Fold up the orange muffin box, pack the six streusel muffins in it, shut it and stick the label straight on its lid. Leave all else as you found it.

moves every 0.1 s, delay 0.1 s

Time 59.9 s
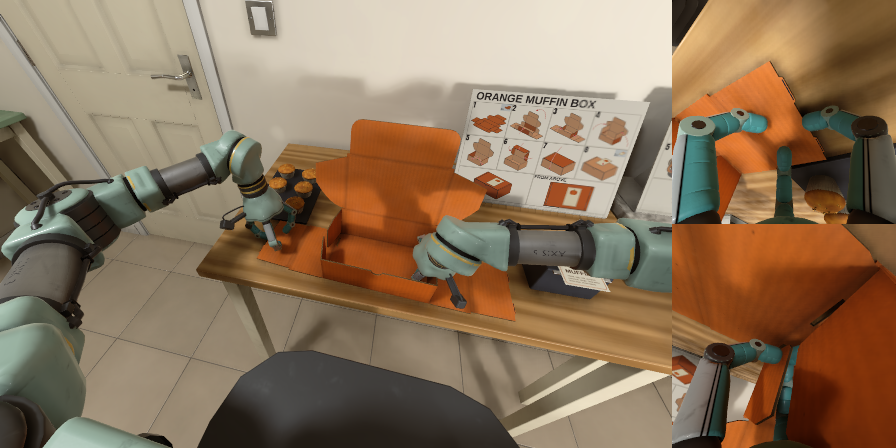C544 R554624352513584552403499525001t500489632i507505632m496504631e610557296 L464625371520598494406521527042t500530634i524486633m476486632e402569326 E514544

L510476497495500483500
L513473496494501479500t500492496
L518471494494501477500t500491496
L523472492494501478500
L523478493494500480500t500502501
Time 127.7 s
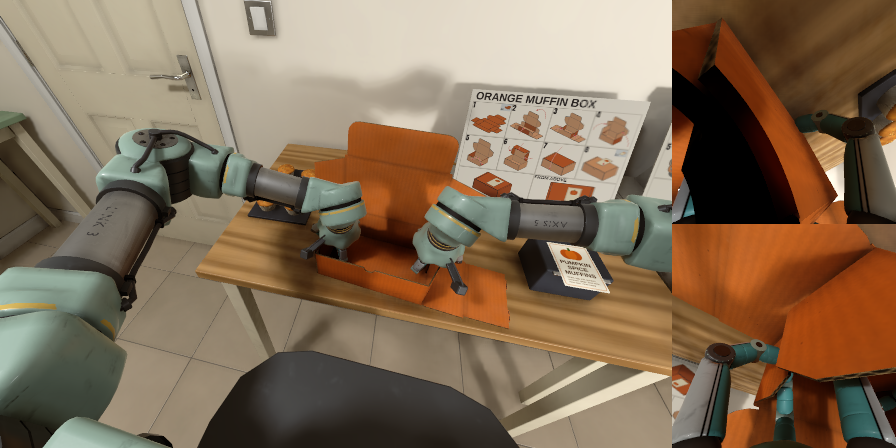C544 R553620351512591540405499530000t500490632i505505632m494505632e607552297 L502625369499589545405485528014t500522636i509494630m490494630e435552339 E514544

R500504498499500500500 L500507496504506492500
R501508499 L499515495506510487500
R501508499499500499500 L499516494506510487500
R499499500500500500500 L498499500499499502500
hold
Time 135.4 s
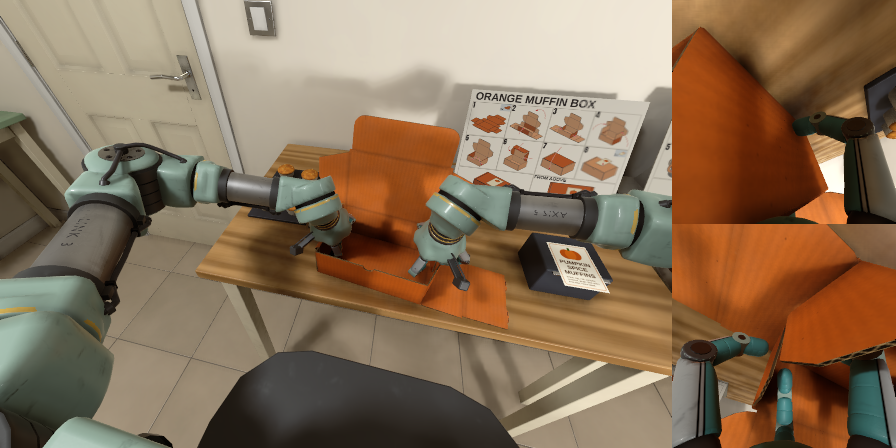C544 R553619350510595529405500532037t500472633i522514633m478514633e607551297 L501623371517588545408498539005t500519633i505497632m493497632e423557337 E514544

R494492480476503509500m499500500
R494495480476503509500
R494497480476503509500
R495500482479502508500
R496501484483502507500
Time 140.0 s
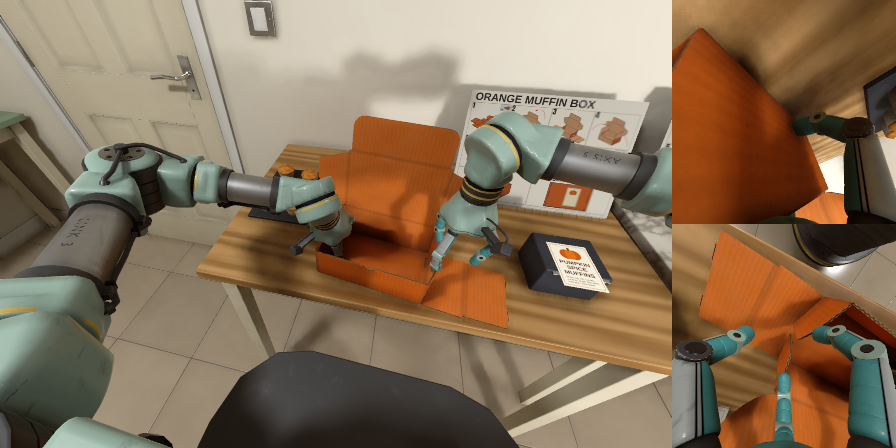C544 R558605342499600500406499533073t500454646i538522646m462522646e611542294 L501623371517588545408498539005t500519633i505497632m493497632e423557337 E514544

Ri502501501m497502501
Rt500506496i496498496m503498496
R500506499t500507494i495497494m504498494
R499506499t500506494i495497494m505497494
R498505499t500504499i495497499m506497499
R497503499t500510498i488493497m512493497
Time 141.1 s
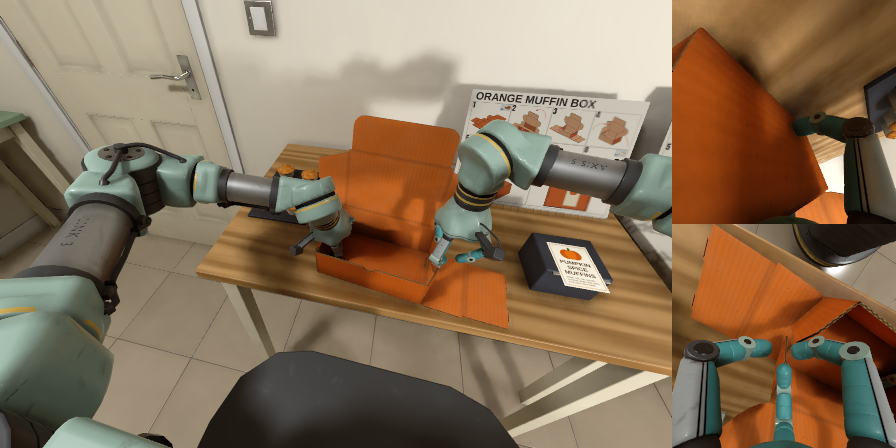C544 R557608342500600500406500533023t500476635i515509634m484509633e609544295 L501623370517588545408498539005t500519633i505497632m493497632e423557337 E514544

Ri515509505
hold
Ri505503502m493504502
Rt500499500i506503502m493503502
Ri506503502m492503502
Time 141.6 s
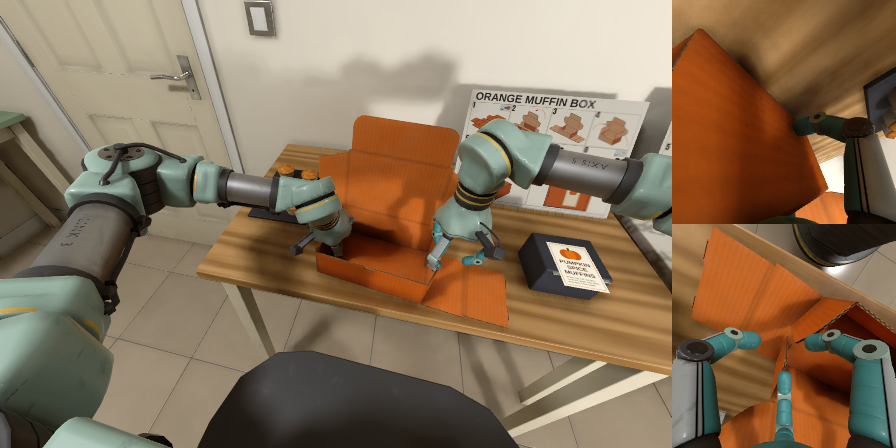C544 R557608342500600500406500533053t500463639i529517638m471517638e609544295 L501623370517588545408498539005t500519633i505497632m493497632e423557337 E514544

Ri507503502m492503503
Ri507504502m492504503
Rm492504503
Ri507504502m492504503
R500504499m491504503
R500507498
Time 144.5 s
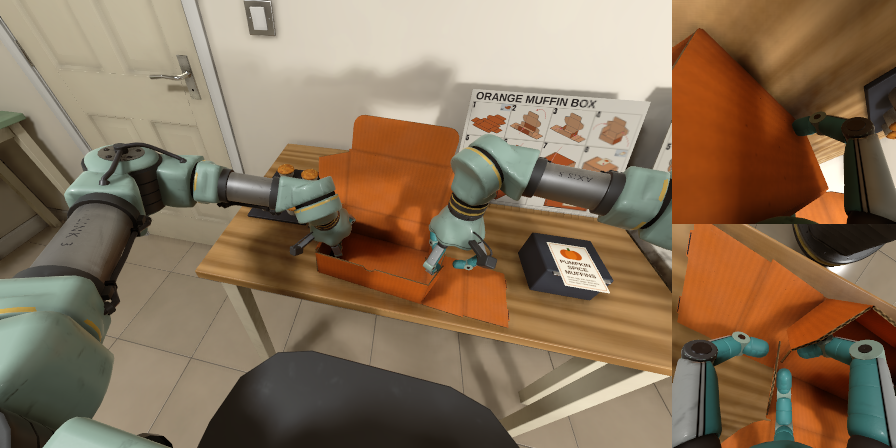C544 R556613342500600500406500533039t500472633i524514633m476514632e609548295 L501623370517588545408498539005t500519633i505497632m493497632e423557337 E514544

Rt500499500i501501500
Rt500499500i499500500m501500500
R497501499498501501500t500501500i499500500 L500500499501500503500i494504495m506503496
R493503499495501502500 L501501499503500505500e513493504
R489505496492502503500 L502503500504500506500t500495497
R487506493490502504500 L502506500505500506500i495504496
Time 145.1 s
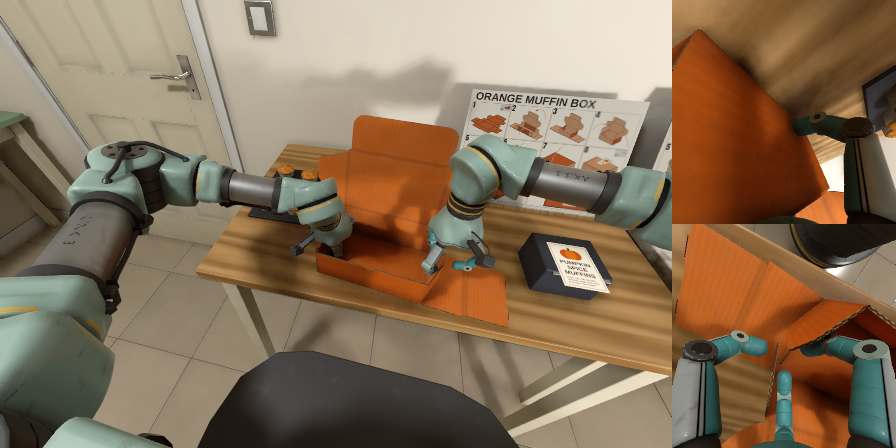C544 R555614342499600496406500534040t500472633i524514632m476514633e607549297 L501624371514587547408494539005t500519633i505497632m493497632e425555338 E514544

R487508488489503504500 L501509500
R488509485490502504500 L500512500
R491507488493502503500 L500513499i495504496m505503497
hold
R499502497
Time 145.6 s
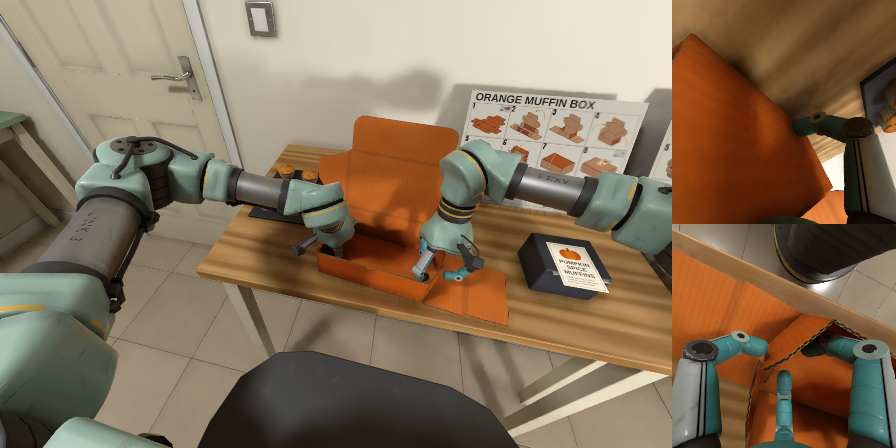C544 R551617338494599485407500537040t500472633i524514632m476514633e605552299 L502624371512587548409490540005t500518632i505496632m493497632e427555339 E514544

R500500499499500500500
hold
hold
Rt500503500i497498500m503498500
Rt500505500i496498500m504497500
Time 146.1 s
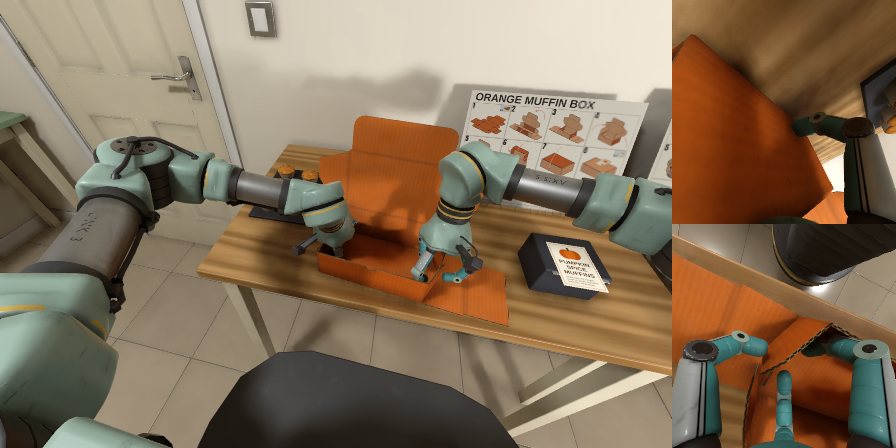C544 R551617338494598484407500537039t500472633i524514632m476514633e605552299 L502624371511587547409490540005t500518632i505496632m493497632e428554339 E514544

Ri496498500m504497500
Rt500504500i496498500m504497500
Rt500503500i496497500m504498500
Rt500503500i496497500m504498500
Rt500503500i496497500m504498500
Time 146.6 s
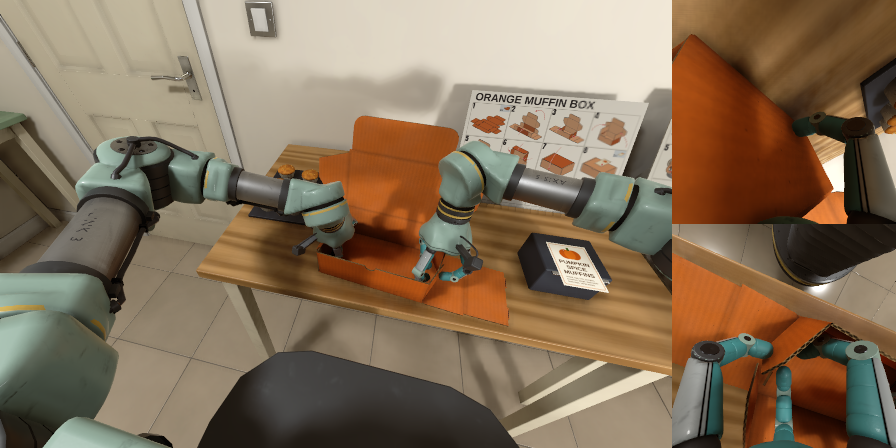C544 R551617338494598484407500537025t500479633i518510632m482510633e605552299 L502624371511587547409490540005t500518632i505496632m493497632e428554339 E514544

Rt500504500i496498500m504498500
Rt500504500i496498500m504498500
Rt500504500i496498500m504497500
Rt500504500i496498500m504497500
Rt500505500i496498500m504497500
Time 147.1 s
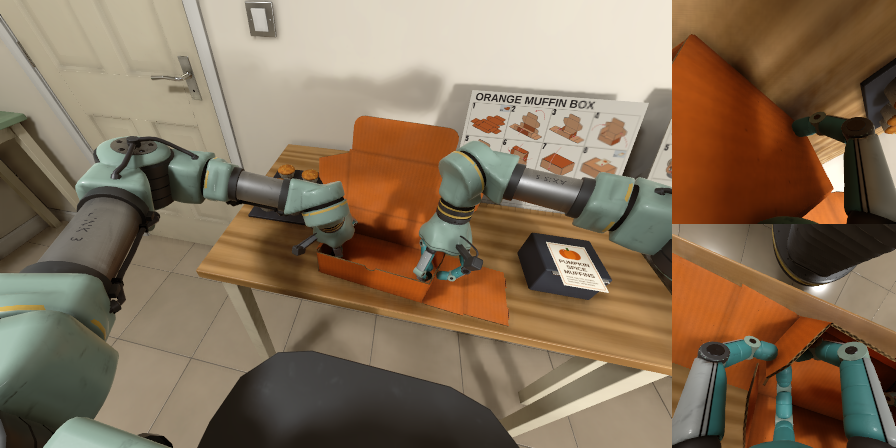C544 R551617338494598484407500537014t500484633i513507633m487507633e605552299 L502624371511587547409490540005t500518632i505496632m493497632e428554339 E514544

Rt500505500i496498500m505498500
Rt500502500i496497500m505498500
Rt500499500i496497500m505498500
Ri495496499m504497499
Rt500501499i497497499m501499499
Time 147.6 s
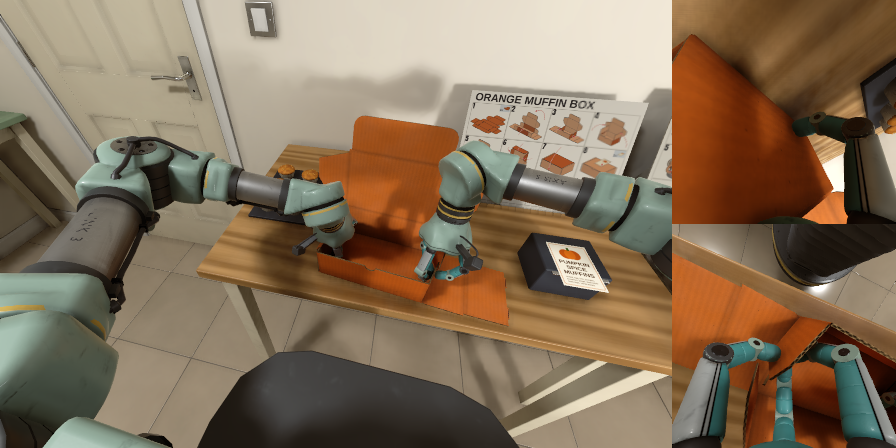C544 R551617338494598484407500537004t500486634i508505634m494503633e605552299 L502624371511587547409490540005t500518632i505496632m493497632e428554339 E514544

Rt500507496i494496494m506497495
Rt500512492i488493488m512494489
Rt500515489i483490483m517491484
Ri484490485
R500499500t500513491
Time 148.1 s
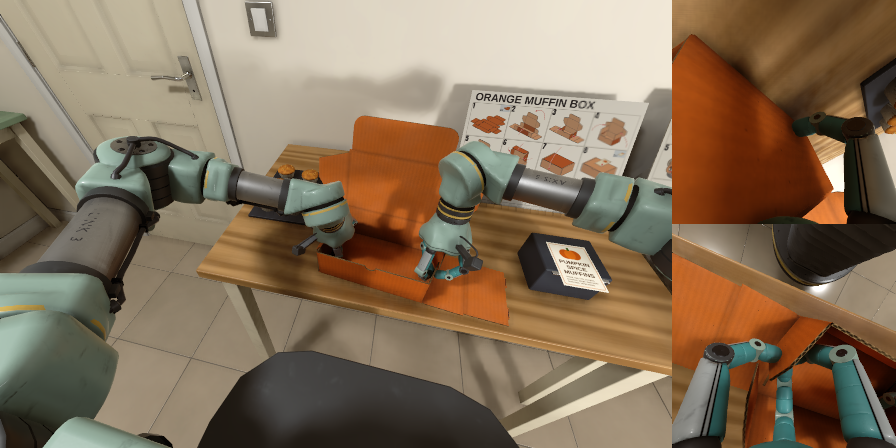C544 R551617338494598484407500537001t500489632i506505632m495504632e605552299 L502624371511587547409490540005t500518632i505496632m493497632e428554339 E514544

R499499500
hold
hold
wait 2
R500502500
R499505502
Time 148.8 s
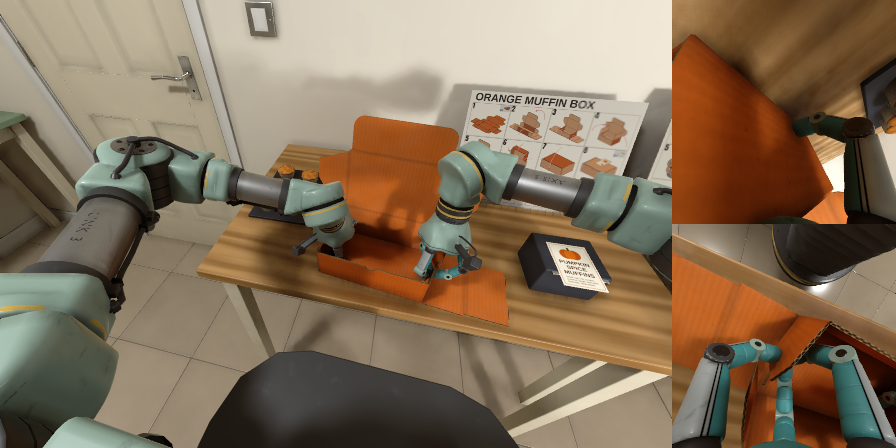C544 R550617338494598484407500537001t500489632i506505632m495504632e604552299 L502624371511587547409490540005t500518632i505496632m493497632e428554339 E514544

R498508503
R499511503
R499513503
R500513502
R499512500
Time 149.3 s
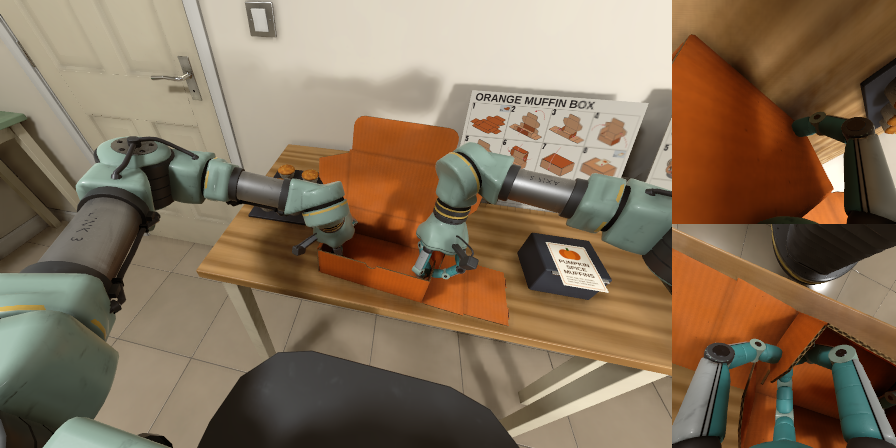C544 R550619340494599484407500537000t500489632i506505632m495504632e604553300 L502624371511587547409490540005t500518632i505496632m493497632e428555339 E514544

hold
hold
R501509498
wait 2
L500511500503499502500
L499511500503499503500
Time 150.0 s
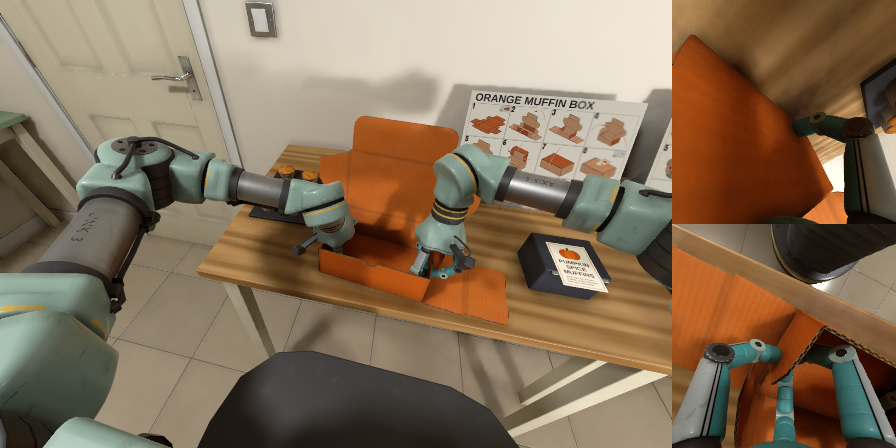C544 R549620341494599484407500537000t500489631i506505632m495504631e603554301 L502624372511587547409490540005t500518632i505496632m493497632e428555339 E514544

L498511500504498505500
L498511501504498505500
hold
hold
hold
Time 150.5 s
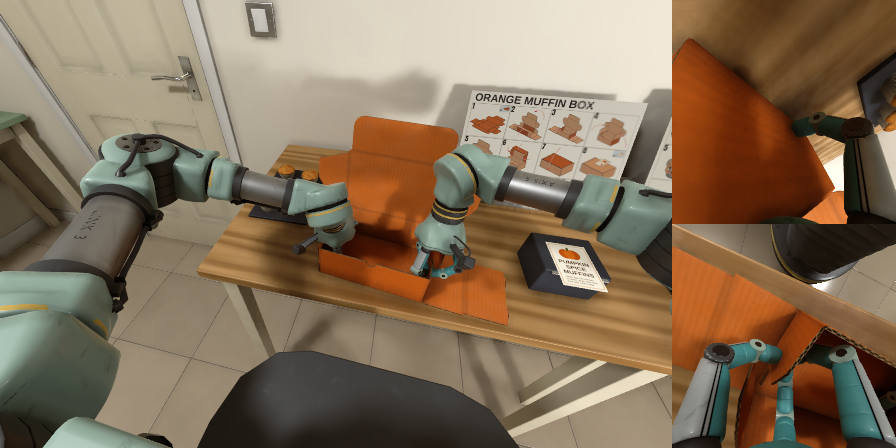C544 R549620341494599484407500537000t500489631i506505632m495504631e603554301 L501624372508587548410486541006t500518632i504495632m493496632e430554340 E514544

R502504498t500510494i488492490m512492490
R502500499500500500500t500503498i495497497m505497497
R503498500t500499500i501500500m499500500
R502497501t500498500i502501500m498501500
R502496502502500499500t500496500i502502500m497502500
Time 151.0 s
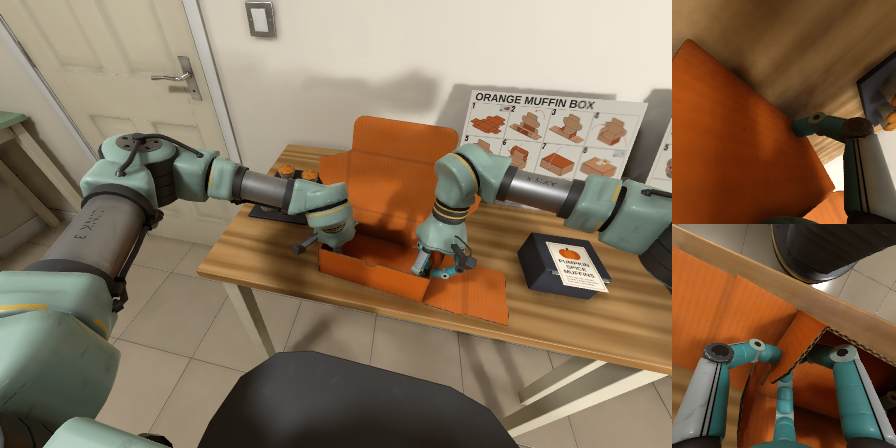C544 R550619340494599484407500537003t500488632i507506632m494505632e603553301 L501624372508587548410486541006t500518632i504495632m493495632e429553339 E514544

R503494503503500499500t500496500i503502500m497502500
R504494505507500497500t500487501i512506500m488507500
R506493506510500496500t500485501i515508500m484508500
R507494507513500495500t500490501m486507501
R508494508516500494500
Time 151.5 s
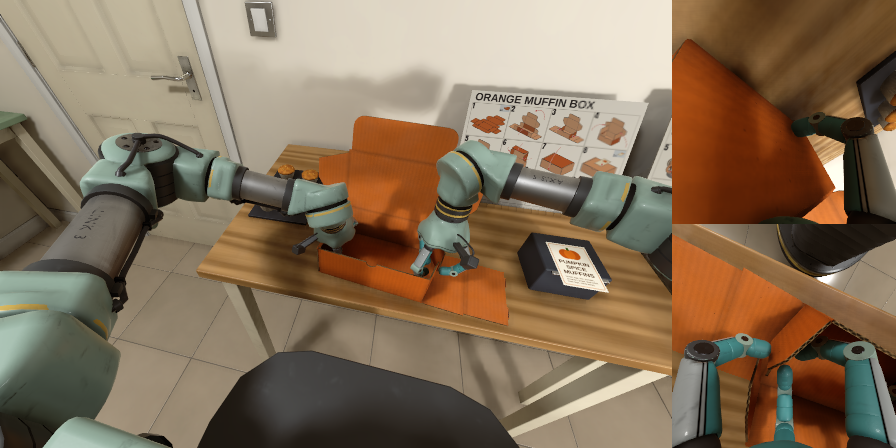C544 R552617343497600493407500537035t500472633i521513632m479512632e605551299 L501624372508587548410486541006t500518632i504495632m493495632e429553339 E514544

R509496509518500493500
R509497511519499493500i502500500
R508498512519499492500
R508499513519499492500
R506499512518500493500
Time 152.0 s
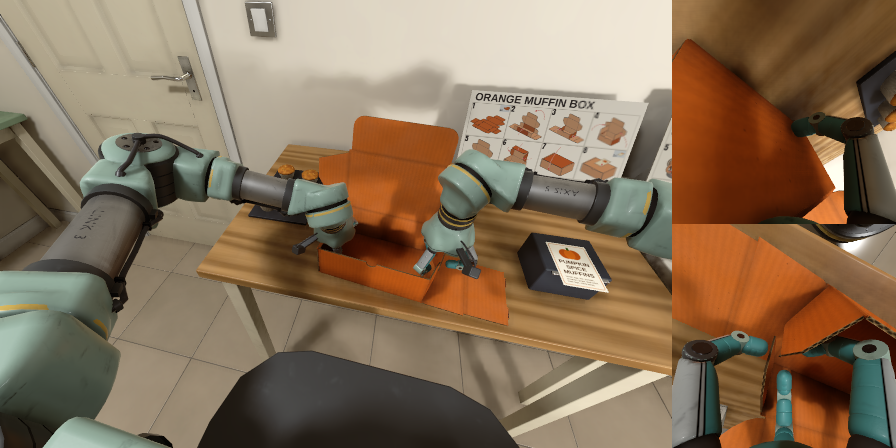C544 R555616347506599515407500536040t500472633i524514632m476514633e608550297 L501624372508587548410486541006t500518632i504495632m493495632e429553339 E514544

R505501511517500494500
R504501510515500495500
R503502508513500495500e500499500
hold
hold
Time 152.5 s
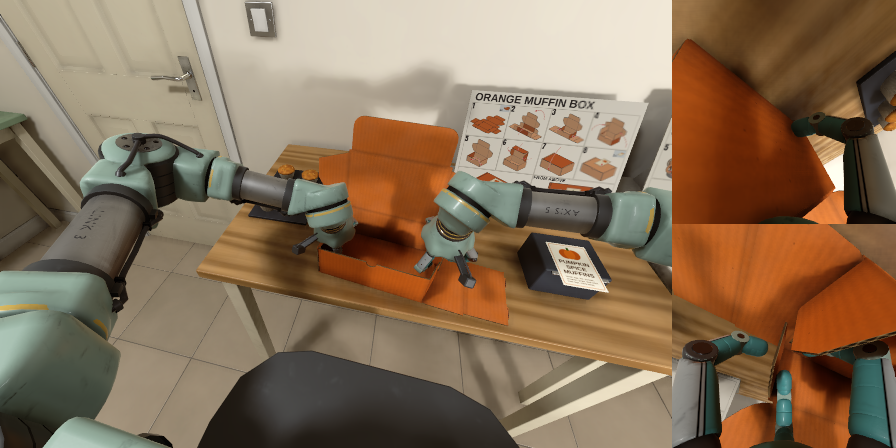C544 R557617352514593535407500536040t500472633i524514632m476514633e609550297 L501624372508587548410486541006t500518632i504495632m493495632e429553339 E514544

hold
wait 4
R500500501
hold
hold
hold
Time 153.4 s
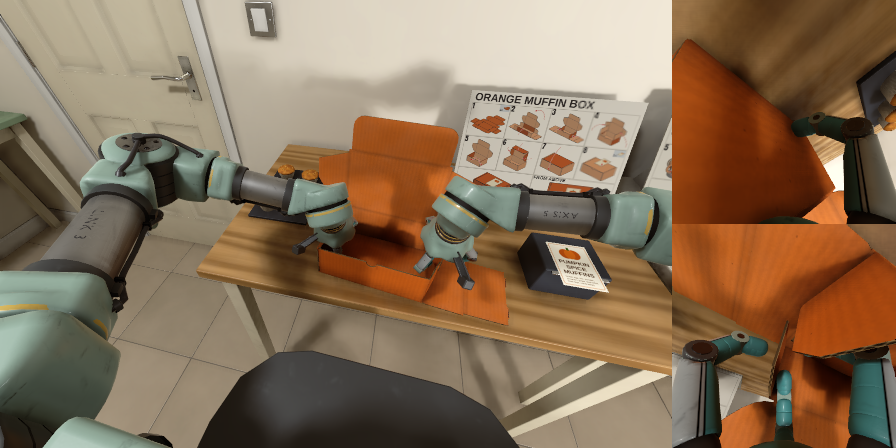C544 R557617352515591538407500536040t500472633i524514632m476514633e609549297 L501624372508587548410486541006t500518632i504495632m493495632e429553339 E514544

Rt500505500i497498500m504498500
Rt500506500i496498500m504497500
Ri496498500m504497500
Rt500503500i496498500m504497500
Rt500503500i496498500m504497500
Ri496498500m505498500
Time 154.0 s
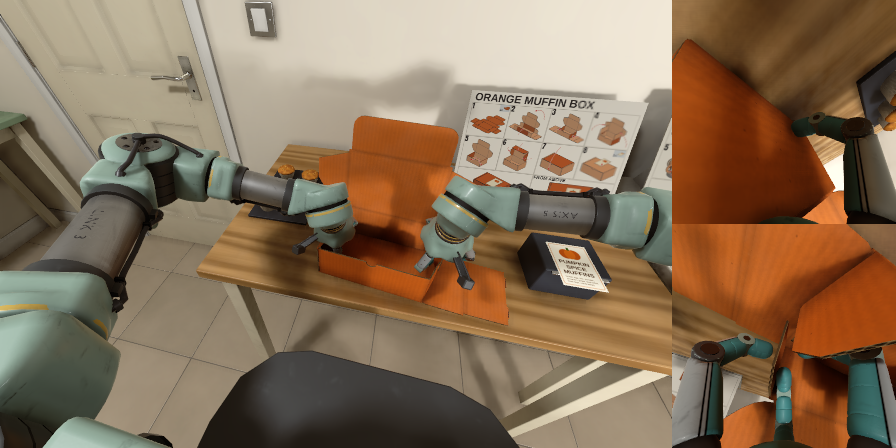C544 R557617352515591538407500536028t500478633i520511632m481511633e609549297 L501624372508587548410486541006t500518632i504495632m493495632e429553339 E514544

Rt500503500i496498500m505498500
Rt500504500i496498500m505498500
Rt500504500i496497500m504497500
Rt500504500i496497501m504497500
Rt500504500i496497501m504497500
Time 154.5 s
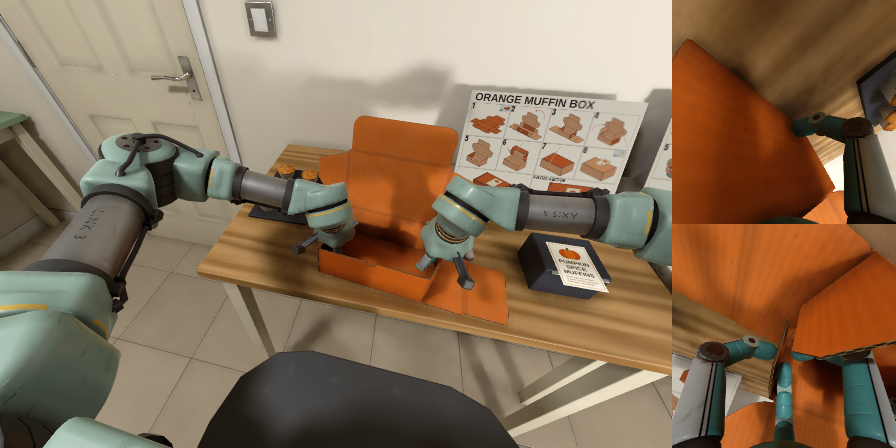C544 R557617352515591538407500536015t500484633i514508632m488507633e609549297 L501624372508587548410486541006t500518632i504495632m493495632e429553339 E514544

Rt500500499i496498500m505497500
Ri495497499m505497499
Ri495497499m505496499
Ri495497500m505496499
Ri496498500
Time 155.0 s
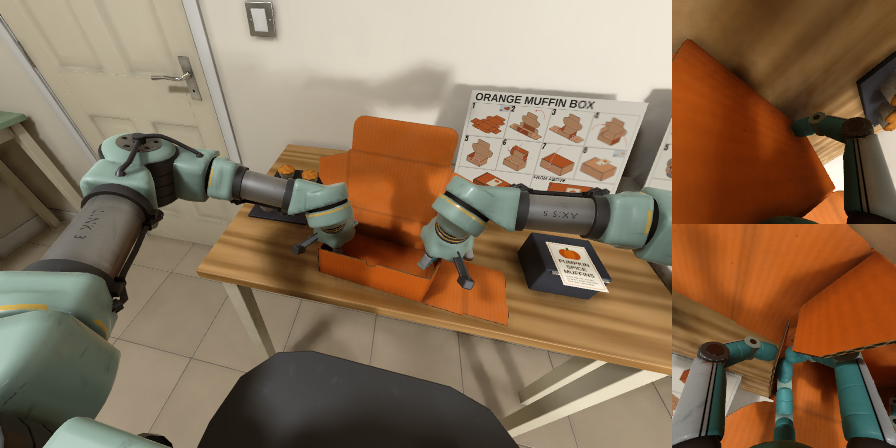C544 R557617352515591538407500536006t500484633i508504633m493504633e609549297 L501624372508587548410486541006t500518632i504495632m493495632e429553339 E514544

Rt500503498i497499497m503497496
Rt500509495i490495491m510494490
Rt500513491i485492485m515491484
Rt500513492i484492486m516490485
Rt500512492m516490485
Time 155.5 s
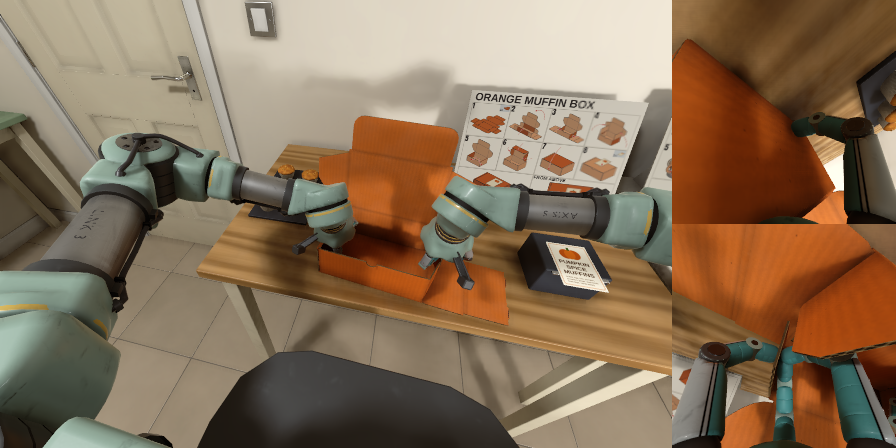C544 R557617352515592538407500536002t500486631i506502631m495504632e609549297 L501624372508587548410486541006t500518632i504495632m493495632e429553339 E514544

R500499500t500512492
hold
R500499501
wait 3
R500499500
R499501500
R498503500
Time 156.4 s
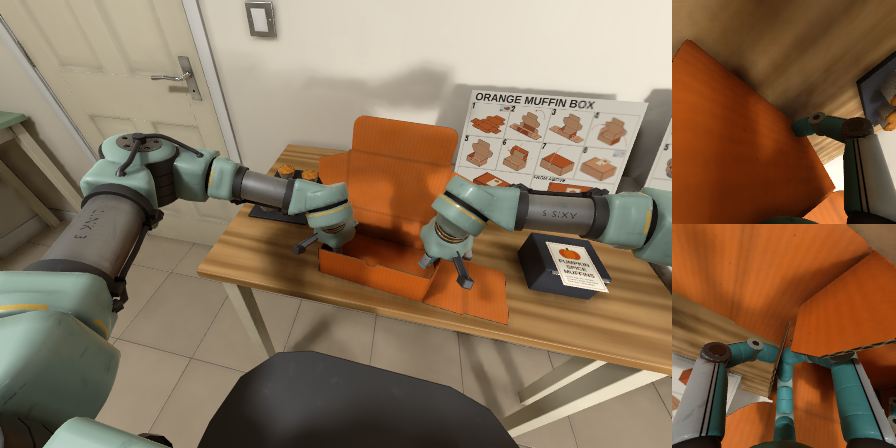C544 R557617353515591538407500536001t500487632i506502631m496504632e608550297 L501624372508587548410486541006t500518632i504495632m493495632e429553339 E514544

R497506499
R496510499
R496513499
R497516499
R498516500
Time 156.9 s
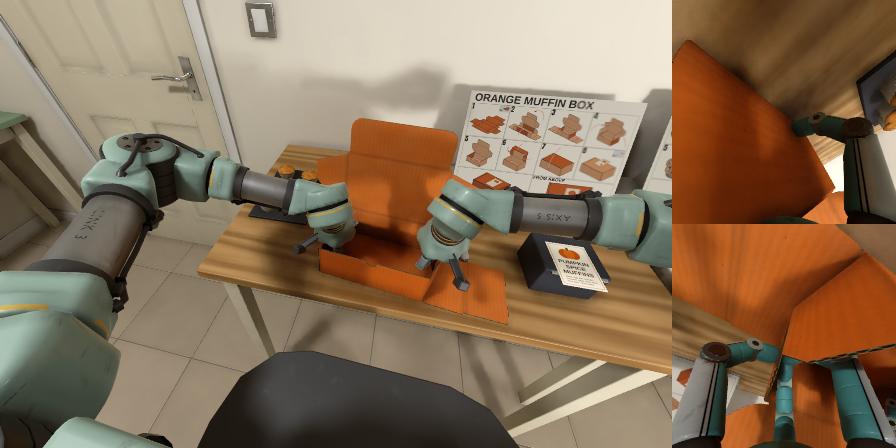C544 R555619352515591538407500536001t500487631i506502631m496503631e607551298 L501624372508587548410486540006t500518632i504495632m493495632e430554340 E514544

hold
Lm506504496
R502510501499500500500
hold
hold
hold
